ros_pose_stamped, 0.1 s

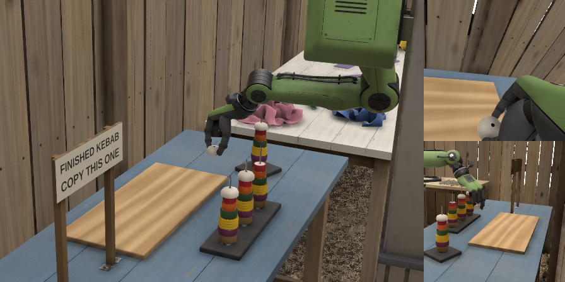R 403 -304 142, 14 15 -98, 79 -62 2, 19, tips 15 23 124, 15 70 125, 7 44 66, -10 42 58. Base. Camera -91 1356 802, 27 -90 -35, -95 -30 3
pose: {position: {x: 0.4029, y: -0.3037, z: 0.1418}, orientation: {x: -0.894, y: -0.437, z: -0.094, w: 0.036}}
gripper: {position: 0.0188}
thumb: {thumb_x: 0.0153, thumb_y: 0.0231, thumb_z: 0.1242}
index: {index_x: 0.0151, index_y: 0.0700, index_z: 0.1251}
middle: {middle_x: 0.0067, middle_y: 0.0439, middle_z: 0.0657}
ring: {ring_x: -0.0103, ring_y: 0.0417, ring_z: 0.0576}
base: {forward: 0.0000, left: 0.0000, turn_left: 0.000}

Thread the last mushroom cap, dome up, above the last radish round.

pose: {position: {x: 0.3642, y: -0.2896, z: 0.1740}, orientation: {x: -0.884, y: -0.456, z: -0.095, w: 0.034}}
gripper: {position: 0.0039}
thumb: {thumb_x: 0.0161, thumb_y: 0.0322, thumb_z: 0.1225}
index: {index_x: 0.0161, index_y: 0.0616, index_z: 0.1234}
middle: {middle_x: 0.0067, middle_y: 0.0438, middle_z: 0.0633}
ring: {ring_x: -0.0103, ring_y: 0.0421, ring_z: 0.0565}
